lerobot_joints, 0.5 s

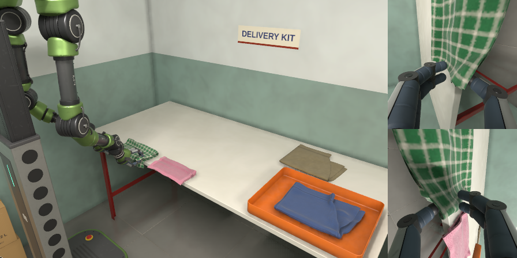R joints -28 -14 71 -16 -39 40, 428 -124 825, 88 -1 -47, 47 -1 88, 19, tips 0 -19 146, 12 17 147, -12 18 147. L joints -34 -13 70 -19 -40 46, 427 97 825, 88 -1 -47, -47 1 -88, 19, tips 0 18 145, 12 -17 147, -12 -17 147. Torso joints 843. Base. Camera -465 -1340 1704, 67 60 -43, 66 -75 -2
{"right_j1.pos": -28.3, "right_j2.pos": -14.4, "right_j3.pos": 71.2, "right_j4.pos": -16.5, "right_j5.pos": -38.6, "right_j6.pos": 40.3, "right_grip.pos": 15, "right_thumb_x.pos": 0.0, "right_thumb_y.pos": -18.7, "right_thumb_z.pos": 145.6, "right_index_x.pos": 11.5, "right_index_y.pos": 17.4, "right_index_z.pos": 146.7, "right_middle_x.pos": -11.5, "right_middle_y.pos": 18.0, "right_middle_z.pos": 146.7, "left_j1.pos": -33.9, "left_j2.pos": -12.9, "left_j3.pos": 69.7, "left_j4.pos": -19.0, "left_j5.pos": -39.5, "left_j6.pos": 46.0, "left_grip.pos": 15, "left_thumb_x.pos": 0.0, "left_thumb_y.pos": 18.5, "left_thumb_z.pos": 145.4, "left_index_x.pos": 11.5, "left_index_y.pos": -17.3, "left_index_z.pos": 146.6, "left_middle_x.pos": -11.5, "left_middle_y.pos": -17.5, "left_middle_z.pos": 146.6, "t1.pos": 842.7, "forward.pos": 0.0, "left.pos": 0.0, "turn_left.pos": 0.0}

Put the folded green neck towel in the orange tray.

{"right_j1.pos": -28.8, "right_j2.pos": -14.0, "right_j3.pos": 69.1, "right_j4.pos": -17.3, "right_j5.pos": -37.2, "right_j6.pos": 41.7, "right_grip.pos": 0, "right_thumb_x.pos": 0.0, "right_thumb_y.pos": -9.4, "right_thumb_z.pos": 145.6, "right_index_x.pos": 11.5, "right_index_y.pos": 8.2, "right_index_z.pos": 146.8, "right_middle_x.pos": -11.5, "right_middle_y.pos": 8.0, "right_middle_z.pos": 146.8, "left_j1.pos": -34.3, "left_j2.pos": -12.4, "left_j3.pos": 67.6, "left_j4.pos": -19.8, "left_j5.pos": -38.2, "left_j6.pos": 47.4, "left_grip.pos": 1, "left_thumb_x.pos": 0.0, "left_thumb_y.pos": 9.1, "left_thumb_z.pos": 145.4, "left_index_x.pos": 11.5, "left_index_y.pos": -8.1, "left_index_z.pos": 146.7, "left_middle_x.pos": -11.5, "left_middle_y.pos": -8.3, "left_middle_z.pos": 146.7, "t1.pos": 842.7, "forward.pos": 0.1, "left.pos": -0.1, "turn_left.pos": 0.0}
